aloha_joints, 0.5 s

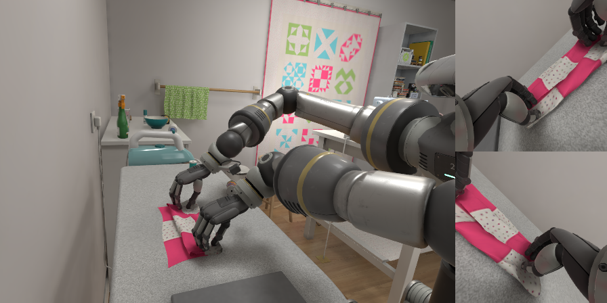R joints -29 115 40 106 -127 32 -118, 720 -336 895, 16 1 -99, 99 5 16, 11, tips 13 28 105, 18 51 105, 3 51 105, -11 52 102, -23 54 92. L joints 118 -1 -98 85 41 -79 91, 703 -165 895, 17 -2 -99, -98 6 -17, 11, tips 13 -28 105, 17 -51 106, 3 -52 106, -10 -52 102, -23 -53 92. Torso joints 139. Camera 851 287 1212, -35 -90 -25, -94 35 7
[2.054, -0.020, -1.703, 1.478, 0.719, -1.378, 1.581, 0.14, 0.013, -0.028, 0.105, 0.017, -0.051, 0.106, 0.003, -0.052, 0.106, -0.010, -0.052, 0.102, -0.023, -0.053, 0.092, -0.508, 2.014, 0.698, 1.843, -2.215, 0.561, -2.063, 0.14, 0.013, 0.028, 0.105, 0.018, 0.051, 0.105, 0.003, 0.051, 0.105, -0.011, 0.052, 0.102, -0.023, 0.054, 0.092, 0.139]

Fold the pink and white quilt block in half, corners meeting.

[2.015, -0.040, -1.631, 1.377, 0.771, -1.380, 1.463, 0.41, 0.012, -0.013, 0.104, 0.017, -0.061, 0.106, 0.003, -0.062, 0.106, -0.010, -0.062, 0.102, -0.023, -0.063, 0.092, -0.495, 2.072, 0.669, 1.788, -2.072, 0.559, -2.144, 0.40, 0.013, 0.014, 0.104, 0.018, 0.061, 0.105, 0.003, 0.061, 0.105, -0.011, 0.062, 0.102, -0.023, 0.064, 0.092, 0.139]
